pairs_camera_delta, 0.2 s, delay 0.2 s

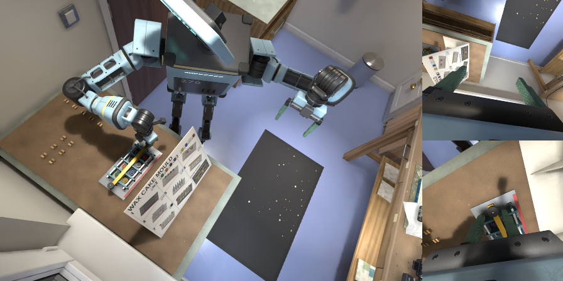R -302 2 1075, -17 39 91, 70 69 -16, 40. L 304 -58 853, -33 62 71, 84 53 -7, 110. Base. Camera 1974, 18 -39 -90

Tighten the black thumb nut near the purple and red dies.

R: position x=-1 y=+2 z=+4 rotation rx=+0.2 ry=-0.1 rz=-0.3 | L: position x=+0 y=+0 z=+0 | base forward=+0 left=+0 turn_left=+0.0
